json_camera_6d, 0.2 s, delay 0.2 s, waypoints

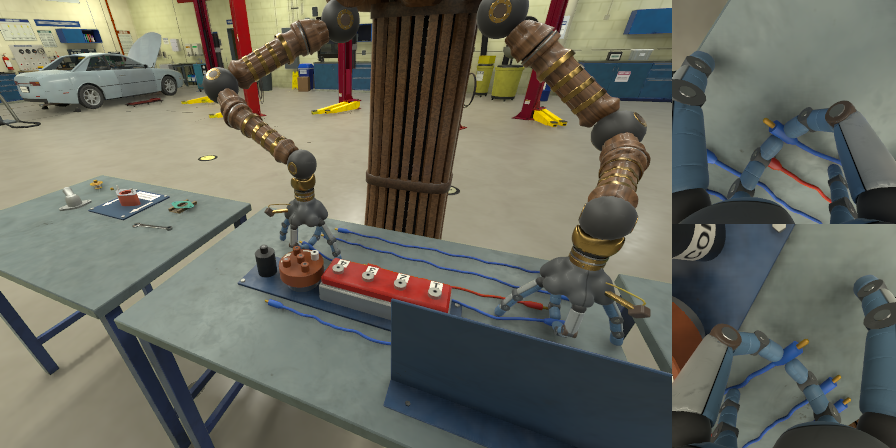R -88 76 999, 2 86 51, 57 -43 70, 10, tips 0 -15 162, 116 0 177, 1 15 162, -116 0 177. L 509 232 711, 2 86 51, -38 48 -79, 10, tips 0 14 162, 116 0 177, 0 -15 163, -116 0 177. Base. Camera 592, -2 -86 -51
{"right": {"position": [-0.088, 0.076, 0.999], "rotation": [-0.821, -0.274, 0.501, 0.570, -0.431, 0.699], "gripper": 0.010, "thumb": [0.000, -0.015, 0.162], "index": [0.116, 0.000, 0.177], "middle": [0.001, 0.015, 0.162], "ring": [-0.116, 0.000, 0.177]}, "left": {"position": [0.509, 0.232, 0.711], "rotation": [0.925, 0.175, -0.338, -0.379, 0.475, -0.794], "gripper": 0.010, "thumb": [0.000, 0.014, 0.162], "index": [0.116, 0.000, 0.177], "middle": [0.000, -0.015, 0.163], "ring": [-0.116, 0.000, 0.177]}, "base": [0.000, 0.000, 0.000]}

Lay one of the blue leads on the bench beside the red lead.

{"right": {"position": [-0.088, 0.079, 1.001], "rotation": [-0.827, -0.266, 0.494, 0.561, -0.429, 0.708], "gripper": 0.000, "thumb": [0.000, -0.012, 0.159], "index": [0.115, 0.000, 0.177], "middle": [0.001, 0.009, 0.158], "ring": [-0.115, 0.000, 0.177]}, "left": {"position": [0.509, 0.235, 0.713], "rotation": [0.925, 0.172, -0.338, -0.379, 0.473, -0.796], "gripper": 0.000, "thumb": [0.000, 0.009, 0.159], "index": [0.116, 0.000, 0.177], "middle": [0.000, -0.007, 0.157], "ring": [-0.116, 0.000, 0.177]}, "base": [0.000, 0.000, 0.000]}
